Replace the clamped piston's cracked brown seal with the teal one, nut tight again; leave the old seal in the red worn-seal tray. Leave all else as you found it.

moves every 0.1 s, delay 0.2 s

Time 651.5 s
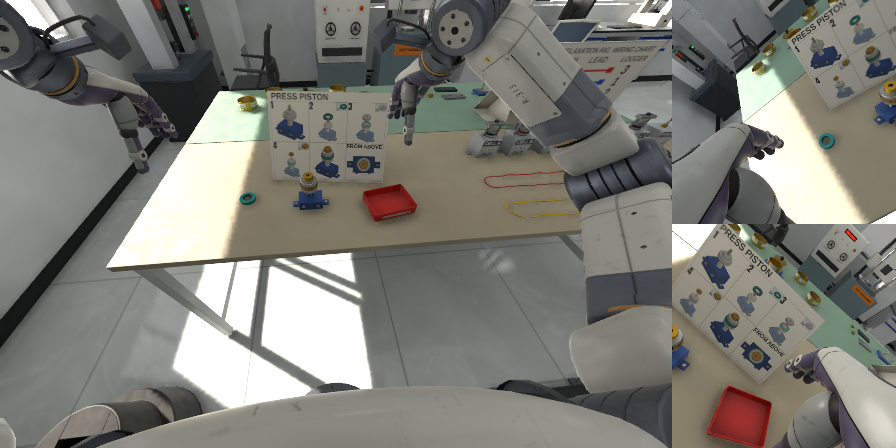C550 R534558372500600500491500600096t515488623i521606624m504606625r487607622l472604602e600551314 L417555345500600500509500400096t515512623i521394624m504394625r487393622l472396602e369556276 E494550

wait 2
Li501500500r500511501l500502501
Li502500500m501500500r500542494l502524507
Li502500500m502500500r502563467l506554496
Lr503550448l507560468
Ll505537455
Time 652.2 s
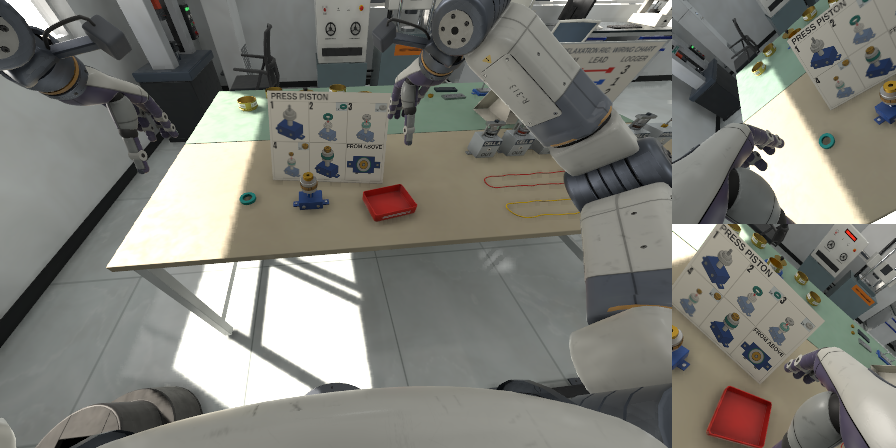C550 R534558372500600500491500600096t515488623i521606624m504606625r487607622l472604602e600551314 L417555345500600500509500400096t515512623i523395624m505394625r487424619l473412608e369556276 E494550

Ll501510466
Ll500500486
Lr500499495l500499494
B500500496
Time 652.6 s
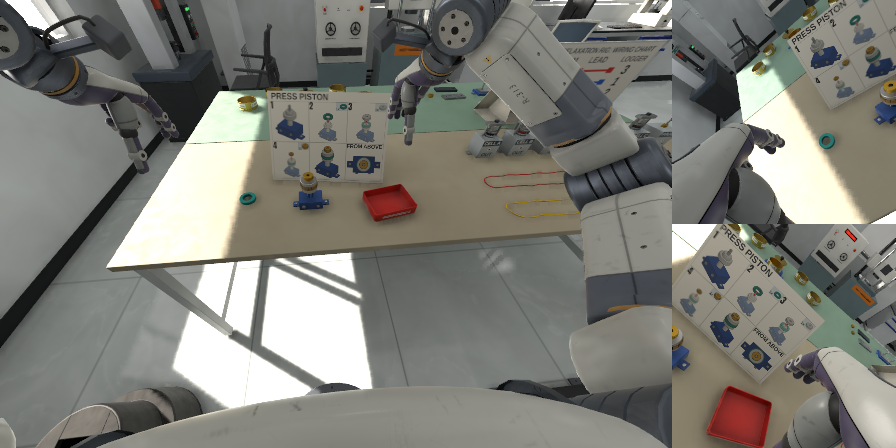C550 R534558372500600500491500600096t515488623i521606624m504606625r487607622l472604602e600551314 L417555345500600500509500400096t515512623i523394624m506394625r490461571l478462564e369556276 E494550

Lr500500498 B500500486
Lr500500499 B500500473
B500500459
B500500448
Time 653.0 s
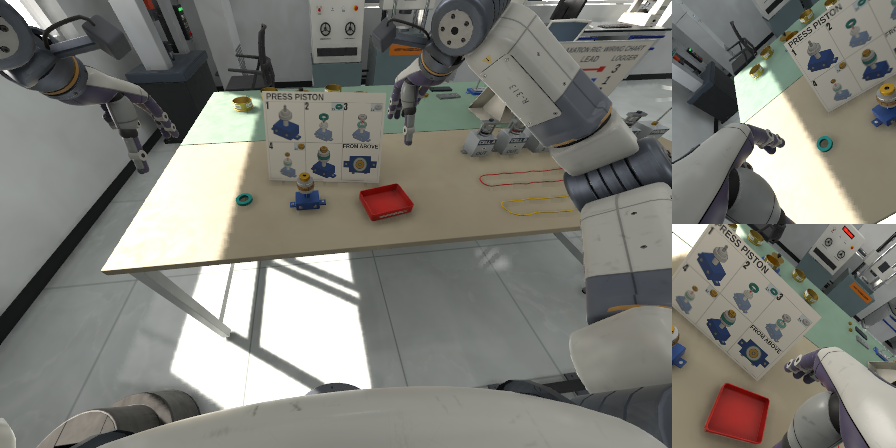C550 R534558372500600500491500600096t515488623i521606624m504606625r487607622l472604602e601551314 L417555345500600500509500400096t515512623i523394624m506394625r490460567l479461560e369556276 E494550

B500500438
B500500432
B500500427
B500500426
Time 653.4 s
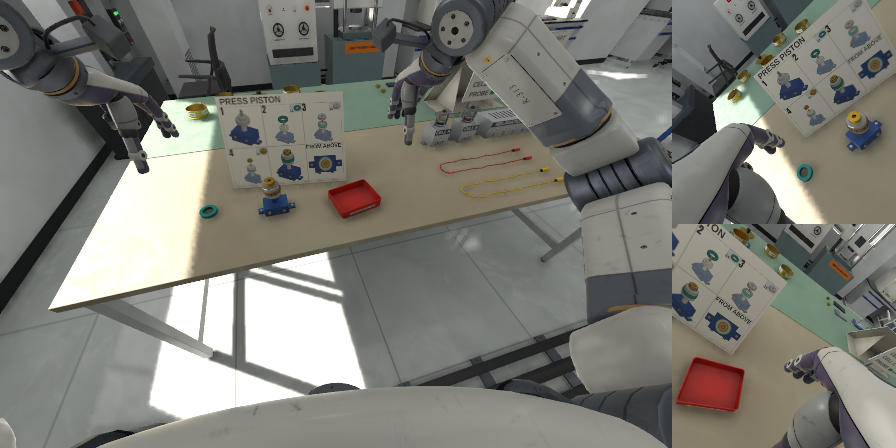C550 R534558372500600500491500600096t515488623i521606624m504606625r487607622l472604602e598551317 L417555345500600500509500400096t515512623i523394624m506394625r490460566l479461560e368556273 E494550

B500500429
B500500432
B500500439
B500500449
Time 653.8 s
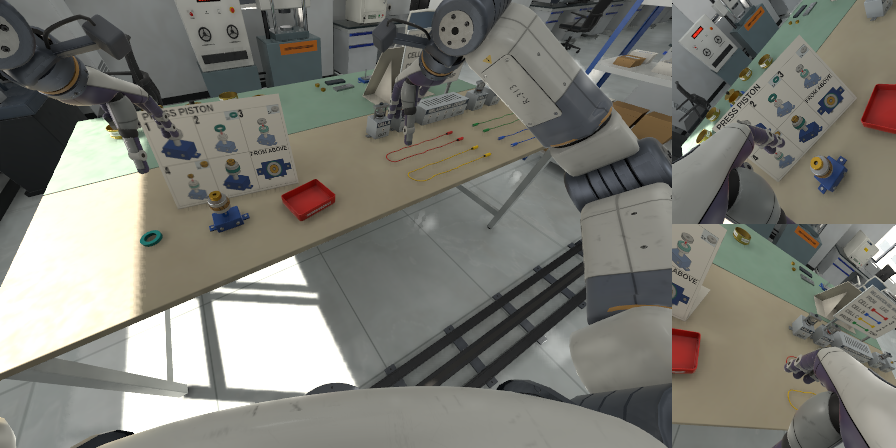C550 R534558372500600500491500600096t515488623i521606624m504606625r487607622l472604602e600551314 L417555345500600500509500400096t515512623i523394624m506394625r490460566l479461560e369556276 E494550

B500500459
B500500472
B500500486
hold
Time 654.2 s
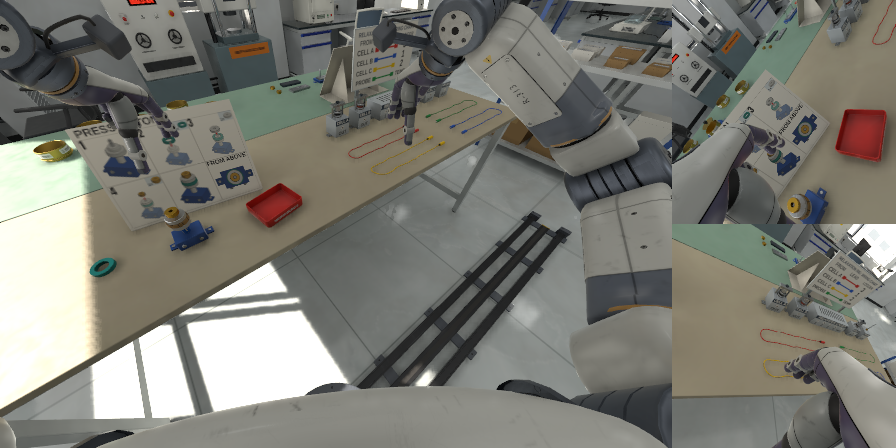C550 R534558372500600500491500600096t515488623i521606624m504606625r487607622l472604602e600551314 L417555345500600500509500400096t515512623i523394624m506394625r490460566l479461560e369555276 E494550

hold
hold
hold
hold
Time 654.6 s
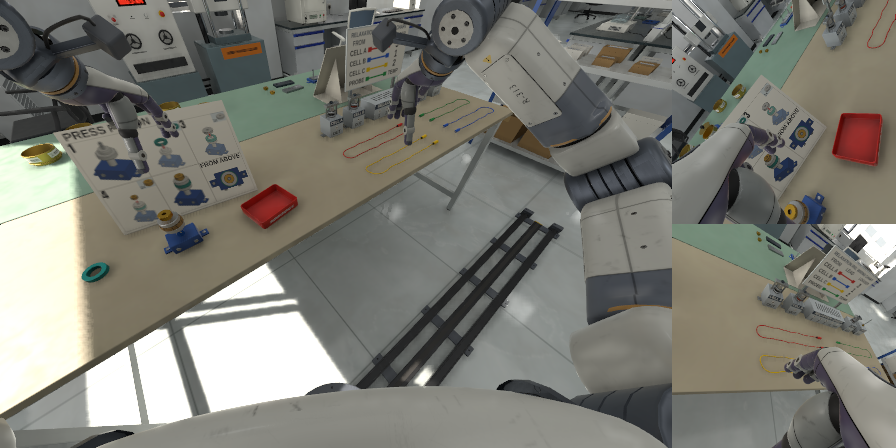C550 R534558372500600500491500600096t515488623i521606624m504606625r487607622l472604602e601551314 L417555345500600500509500400096t515512623i523394624m506394625r490460566l479461560e369556276 E494550

E503500
E522499
E551498
E580497
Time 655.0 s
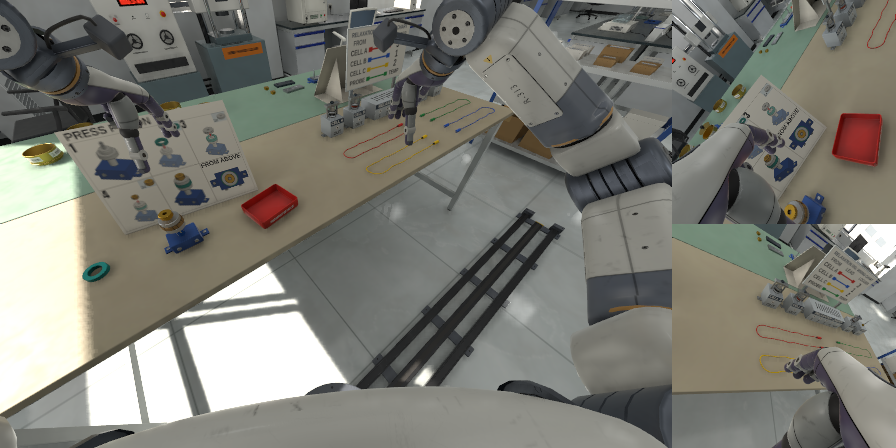C550 R535558372500600500491500600096t515488623i521606624m504606625r487607622l472604602e601551313 L418555346500600500508500400096t515512623i523394624m506394625r490460566l479461560e369556277 E495550

E593497
E585498
E557499
hold
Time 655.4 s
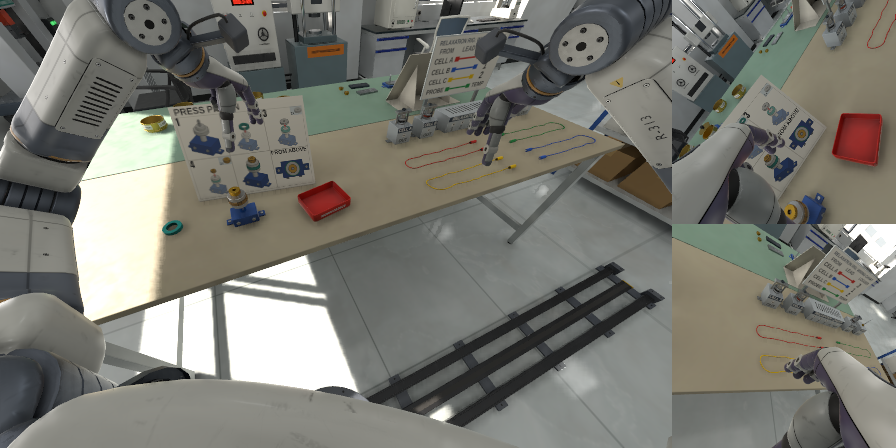C550 R578558353500600500524500597096t515488623i521606624m504606625r487607622l472604602e622551276 L459555365500600500476500403096t515512623i523394624m506394625r490460566l479461560e391556316 E513549

hold
hold
hold
hold
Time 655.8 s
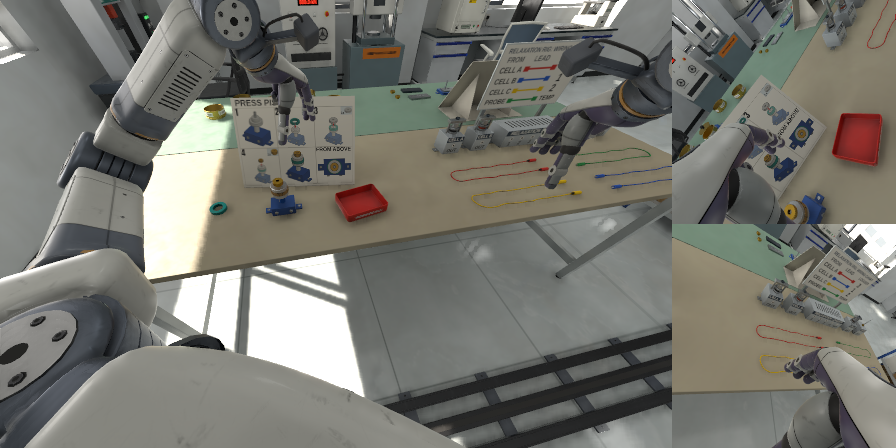C549 R595558340500600500538500593096t515488623i521606624m504606625r487607622l472604602e627551257 L478555370500600500462500407096t515512623i523394624m506394625r490460566l479461560e404556331 E522549

hold
L496503503500507500500t500496501i500506501m500505500
L492507507500515500500t500488501i500515501m500512500
L489510510500519500500t500488501i500514501m500512500
L487512511500519500500t500487500i501511500m500512500
L486513512500519500500t500488500i501511500m500512500
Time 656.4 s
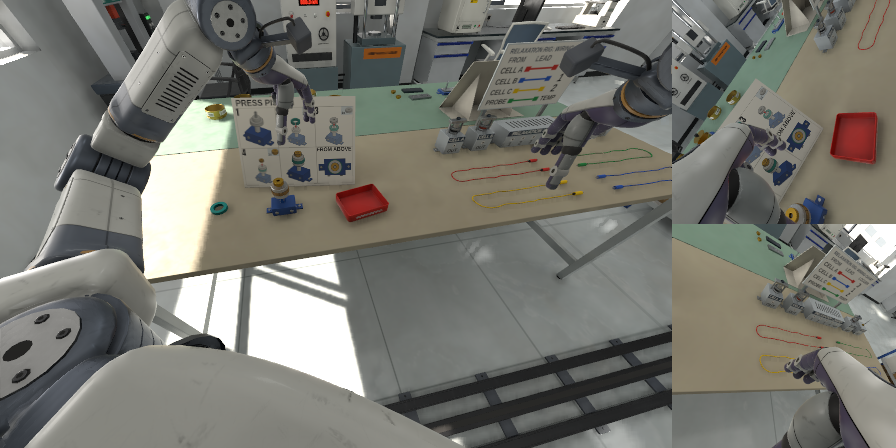C549 R595558340500600500538500593096t515488623i521606624m504606625r487607622l472604602e626551257 L477556371500600500453500412091t515507624i523402626m506400625r490460566l479461560e402557330 E522549

L486514512500519499500t500487500i500510500m500512500
L486514512500519499500t500493500i500502500m500502500
L486514512500519500500t501477497i499510499m500510498r500499498l500500498
L486515512500520500500t500496500i500503500m500503500r500499500l500500499
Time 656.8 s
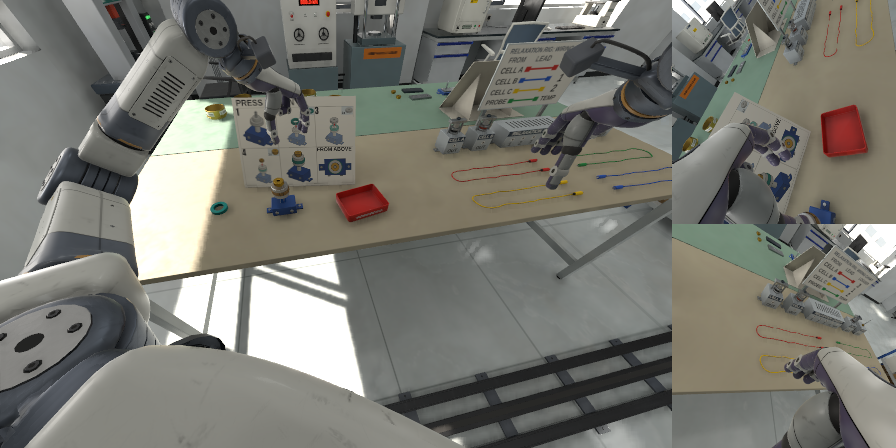C549 R595558340500600500538500593096t515488623i521606624m504606625r487607622l472604602e627551257 L472561375500600500431500427059t515491624i524418626m506416625r490460566l479461560e396560325 E522549

L487516511500520500500t501480496i499513498m500513497r500500498l500500498
L488516511501519500500t499509501i500497500m500499501r500500501l500500501
L488516511501519500500
L488517511500519500500
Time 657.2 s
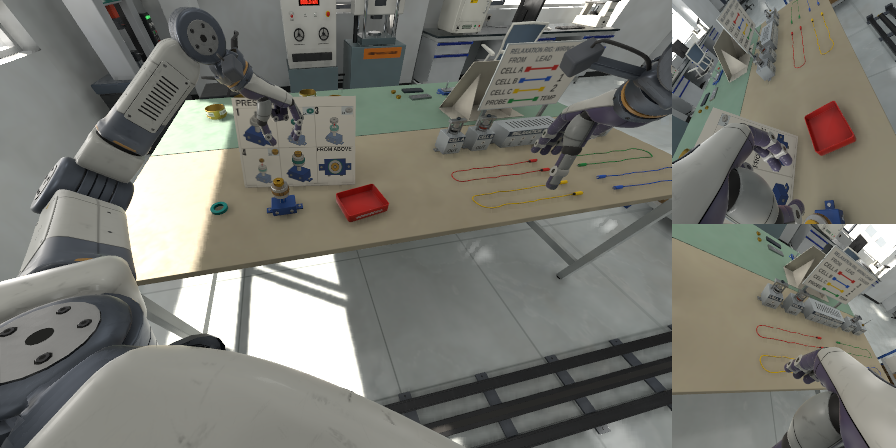C549 R595558340500600500538500593096t515488623i521606624m504606625r487607622l472604602e627551257 L466567380500600500414500449037t516476623i523425625m506423624r490459565l478461558e394563323 E522549

L489517510500519500500
L489518510500519500500
L490518509500519500500
L490519508500519500500
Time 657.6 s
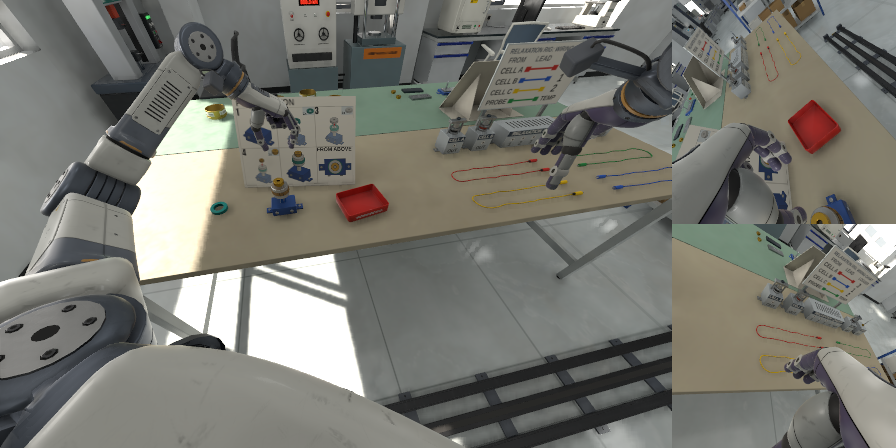C549 R595558340500600500538500593096t515488623i521606624m504606625r487607622l472604602e627551257 L462574385500600500403500474049t515485624i523421625m506421625r490459566l478461560e396565324 E522549

L491519508500519501500
L492520507500520501500
L493521507500519500500
L494522505500519500500
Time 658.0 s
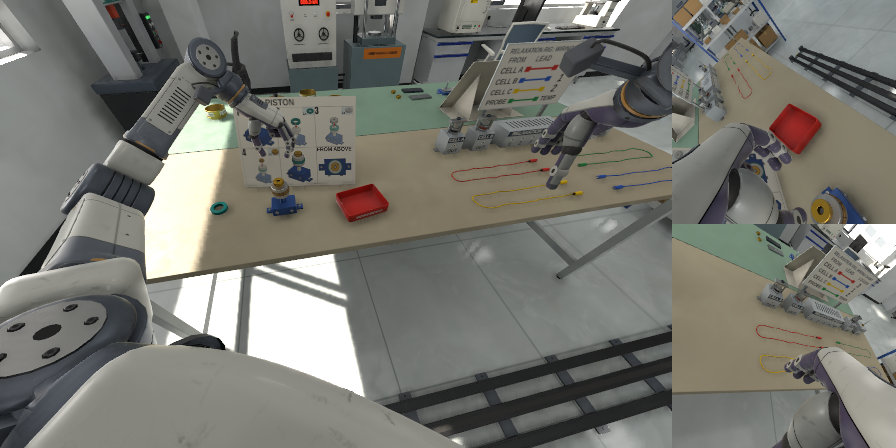C549 R595558340500600500538500593096t515488623i521606624m504606625r487607622l472604602e627551257 L457582388500600500400500501049t515485624i523421625m506421625r490459566l478461560e400568327 E522549

L496522504500519500500
L498519502500519500500
L499518501500519501500
L500515501500519501500e515497508
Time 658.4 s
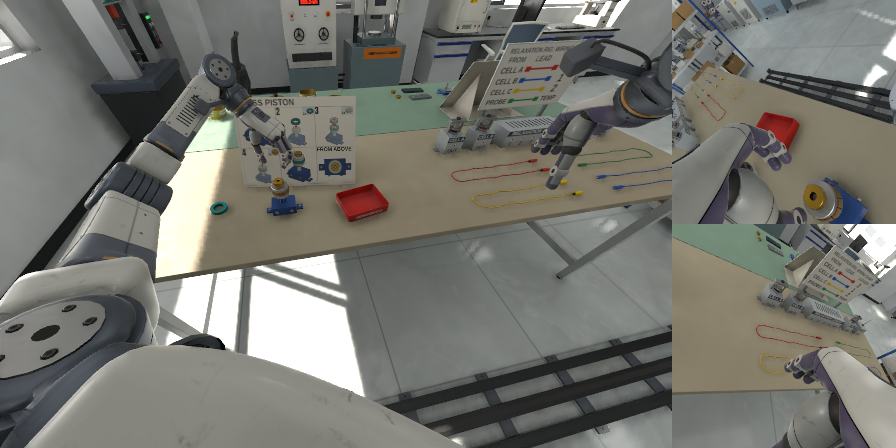C549 R595558340500600500538500593096t515488623i521606624m504606625r487607622l472604602e627551257 L455591390501600500404501528049t515485624i523421625m506421625r490459566l478461560e406569330 E522549

L500512501500518500500e512493507
L500507500500511500500
hold
L500500500500501500500
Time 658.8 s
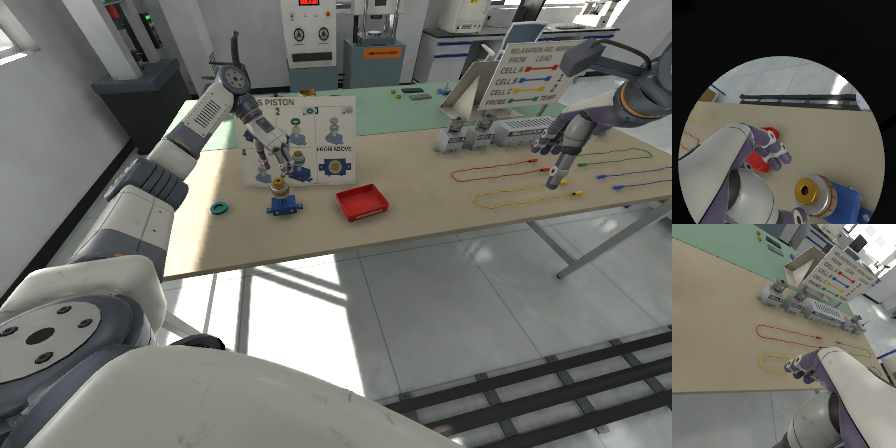C549 R595558340500600500538500593096t515488623i521606624m504606625r487607622l472604602e627551257 L455597391500600500415501552049t515485624i523421625m506421625r490459566l478461560e412568333 E522549

hold
L500500500
L500503500500503500500t500495500i500505500m500505500
L500509499501510500500e504497503
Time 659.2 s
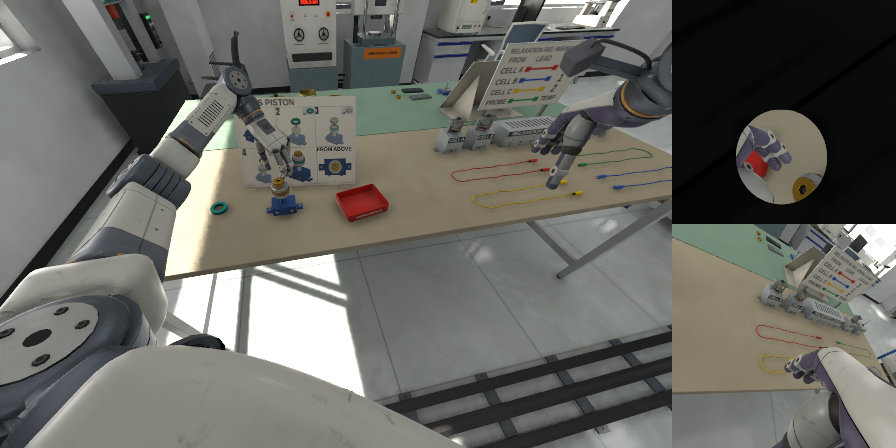C549 R595558340500600500538500593096t515488623i521606624m504606625r487607622l472604602e627551257 L455598391500600500417501556049t515485624i523421625m506421625r490459566l478461560e413568334 E522549

L500513499501516501500t500498500i501500500m500501500e508493505
L500514500500518501500t501490499i500504500m500504499r500500499l501500499e512492506
L500514500500517500500t501500500i500501500m500501500r500501500l501500500e512491508
L500512500500517500500t501492499i499505500m500505499r500500499l500500499e513492508
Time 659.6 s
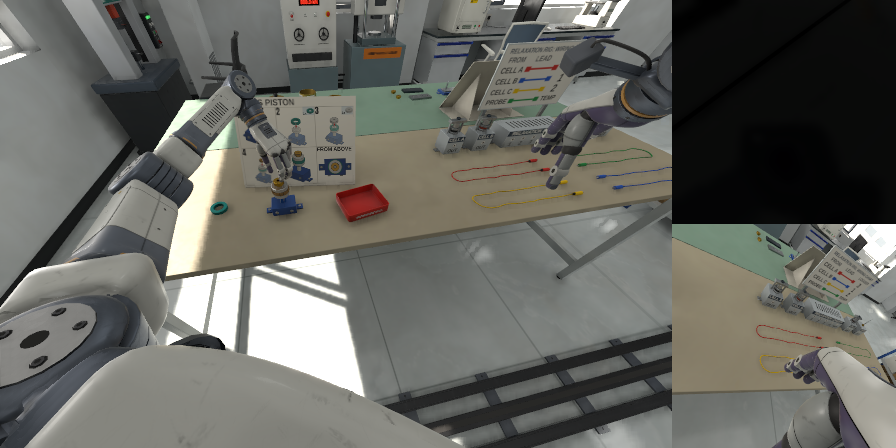C549 R595558340500600500538500593096t515488623i521606624m504606625r487607622l472604602e627551257 L455601390500600500425500566041t515481624i524425625m506425625r490459566l478461560e414567335 E522549

L500509500500517500500t500503500i500499500m500499500r500500501l500500501e513490507
L500507500500518500500i500499500e513486507
L500504500500514500500e510487506
L500502500500507500500e505493503
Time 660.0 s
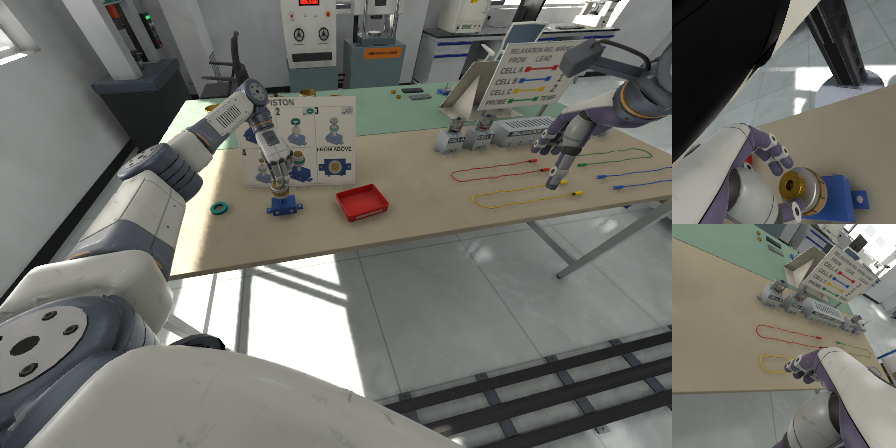C549 R595558340500600500538500593096t515488623i521606624m504606625r487607622l472604602e627552257 L455606390500600500443500582033t516476624i523428625m506428625r490460565l479461559e419563338 E522549

hold
hold
Lt500496500i500505500m500509500
hold
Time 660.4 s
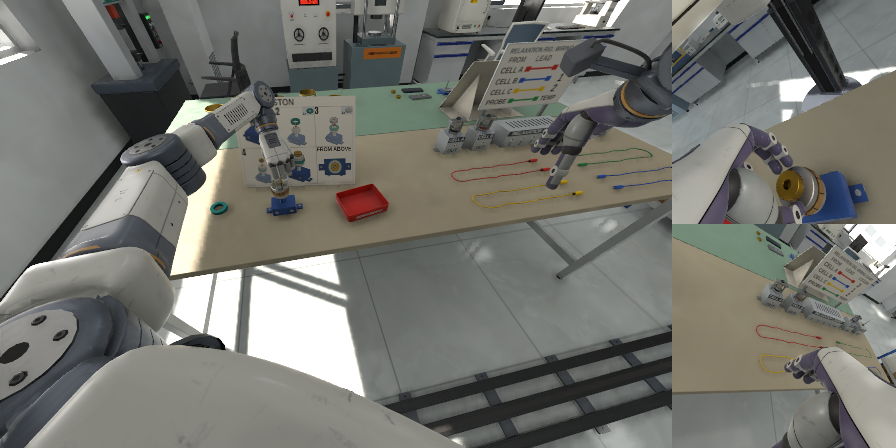C549 R595558340500600500538500593096t515488623i521606624m504606625r487607622l472604602e627551257 L455607390500600500454500589038t515479624i523426625m506426625r490460566l479461560e422560339 E522549

Li500505500m500504500
Lt500497500i500505500m500503500
Lt500497500i500504500m501500500
hold
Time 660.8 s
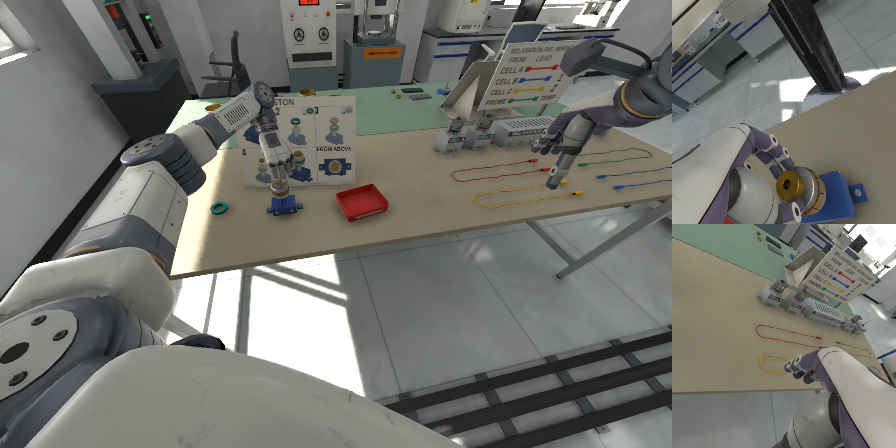C549 R595558340500600500538500593096t515488623i521606624m504606625r487607622l472604602e627551257 L455607390500600500454500589029t515476624i523431625m506433625r490460566l479461560e422560339 E522549

Lt500492499i500504499m500504499r500500499l500500499
Lt502474492i498513496m499514495r500500497l500500497
Lt505460481i497521492m499520490l501500497
Lt504463484i497519493m499518492r500500497
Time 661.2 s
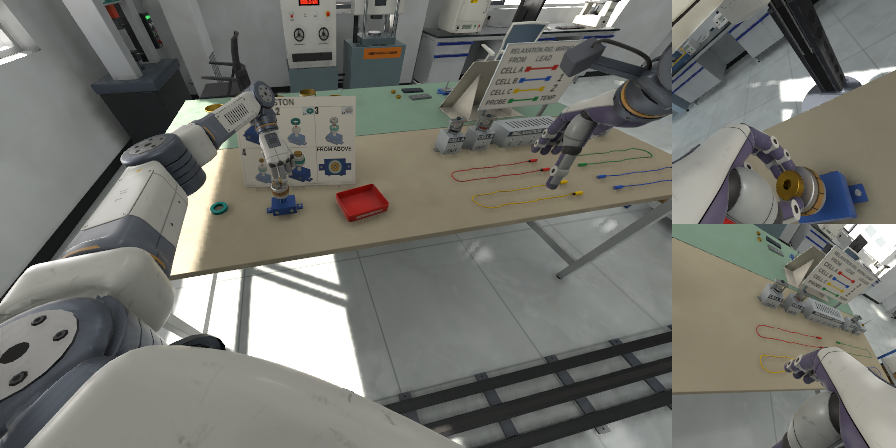C549 R595558340500600500538500593096t515488623i521606624m504606625r487607622l472604602e627551257 L455607390500600500454500589025t515474624i524434625m506434625r490460566l479461559e422560339 E522549

L500499500t504467486i498518494r500500497l501499497
Lt503471489i498516495m499515494
Lt503476492i498513496m500512496r500500497l500500498
Lt502482494i498510497m500510497r500500497l500500498
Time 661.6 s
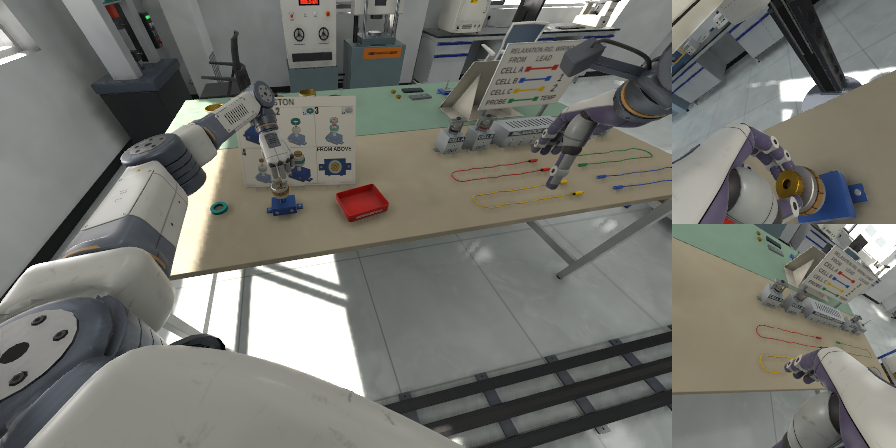C549 R595558340500600500538500593096t515488623i521606624m504606625r487607622l472604602e627551257 L455607391500600500454500589022t515472624i524435625m506435625r490460562l479460556e422560339 E522549

Lt501487496i499508498m500508497l500500498
L500500500500496500500t501492498i499505499m500505498r500499497l500499498
L500500500500477500500t501493499m500504499l500499498
L499500500500456500500t501492498m500505498
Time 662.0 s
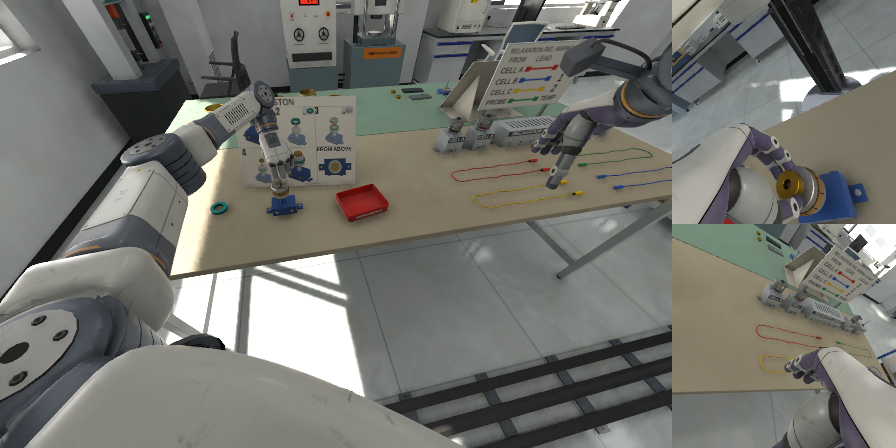C549 R595558340500600500538500593096t515488623i521606624m504606625r487607622l472604602e627551257 L455607391500600500453500589023t515473624i524435625m506435625r491460559l479460553e422560339 E522549

L499500500500444500500t501486497i499507498m500507498r499499499l500499499
L499500501500440500500t502484496i499508498m500508497e442502466
L499500501501440499500t502483495i499509497m500509496r499498499
L499500500501441499500
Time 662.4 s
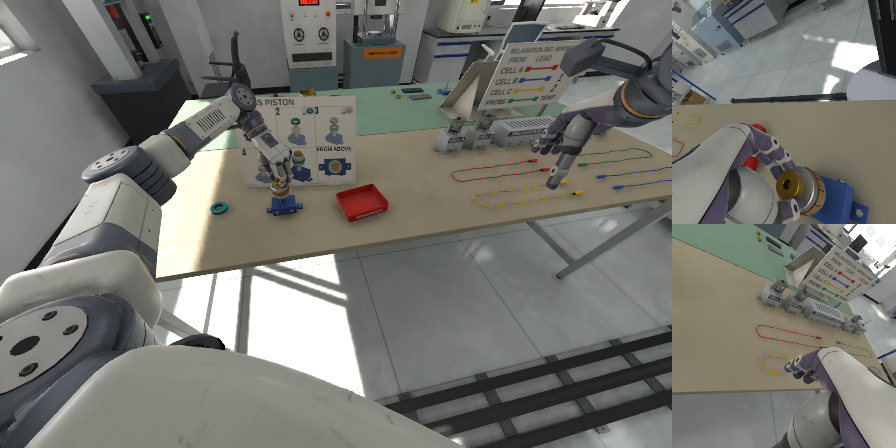C549 R595558340500600500538500593096t515488623i521606624m504606625r487607622l472604602e627551257 L455607391499600500411499546024t515473624i524435625m506435625r490459557l478459551e408563333 E522549

L499500500501444499500t502484496m499509497
L499500500501447499500
L500500500501451499500t502482495i498510498
L500500500501453499500
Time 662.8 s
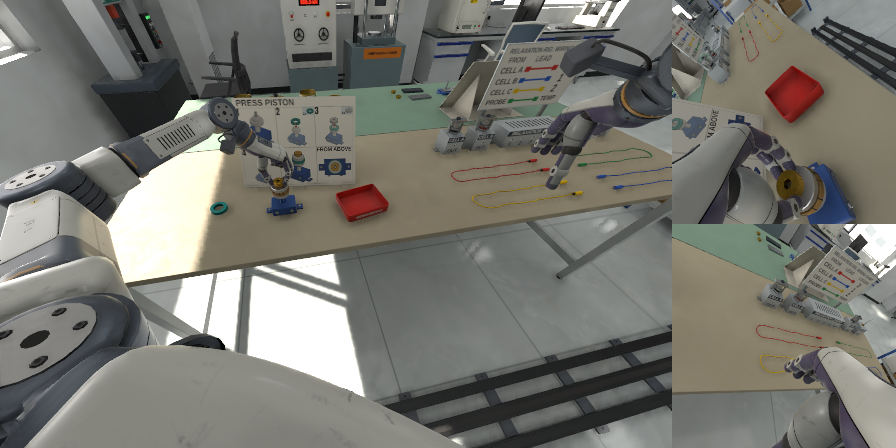C549 R595558340500600500538500593096t515488623i521606624m504606625r487607622l472604602e627551257 L455607391499600500403499477023t516473624i525435625m506435625r490457556l478458551e389561319 E522549

L500500500500456500500t502483496i498509498
L500500500500456500500t502485496m500508497e499496499
L500500500500454500500t501487497i498507498m500507498
L500500500501452500500t501490497i499506498m500505498
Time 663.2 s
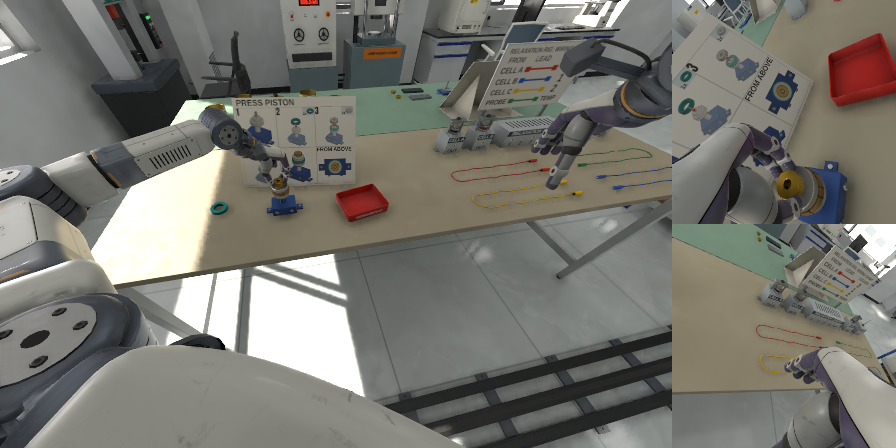C549 R595558340500600500538500593096t515488623i521606624m504606625r487607622l472604602e627552257 L455607391500600500444499417023t516473624i524435626m506435625r490457556l478458551e383559312 E522549

L500500500500447500500t501492498i499505498
L500500500500442500500t501495499i499503499m500503499
L500500500500440500500t500499500i500501500m500501500
L500500500500440501500t500501500i500499500m500499500
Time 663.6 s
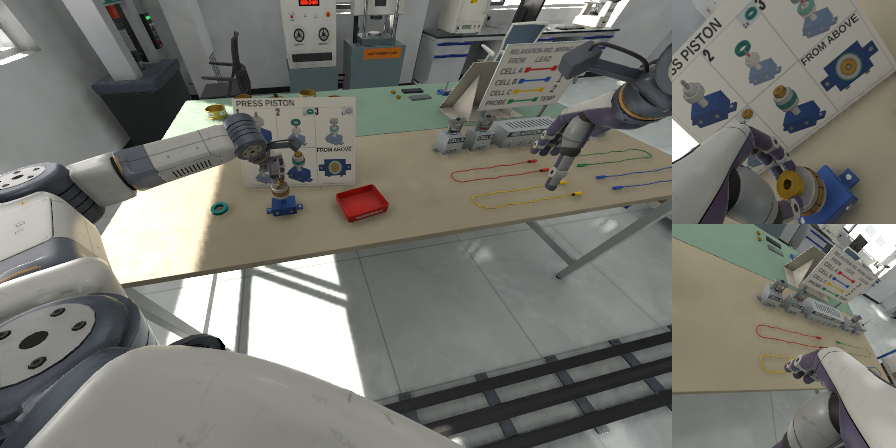C549 R595559340500600500538500593096t515488623i521606624m504606625r487607622l472604602e627552257 L455607391500600500510500401024t516474624i524435625m506435625r490457556l478458551e387560317 E522549

L501500500499440501500
L501501500499442500500t501499500e545500529
L502501500499449500500t501498500e538475525
L501500500499454501500t500497500i500501500m500501500r500503510l501503509e532460520
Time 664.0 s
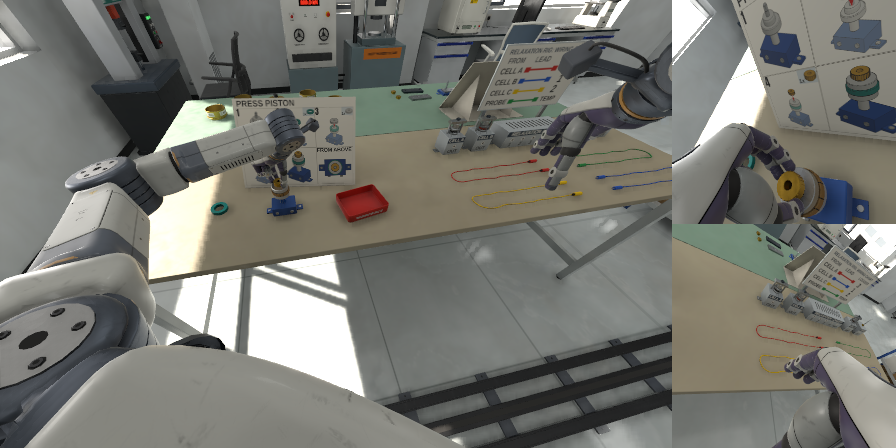C549 R595559340500600500538500593096t515488623i521606624m504606625r487607622l472604602e627552257 L454607391501600501574500433028t515476625i524434625m506434626r490457556l478458551e402565329 E522549

Re501500500 L500498499499453501500t500493498i499504499m500504498r500503509l501502508e534457517
Re501500500 L500499499499447500500t500488497i499506498m500507497r500501504l500501503e538462515
L500498500500442500500t501495499i500502499m500503499r500499497l500499497e540470513
L500498501500441500500t501501500i500499500m500498501r500498496e535481508
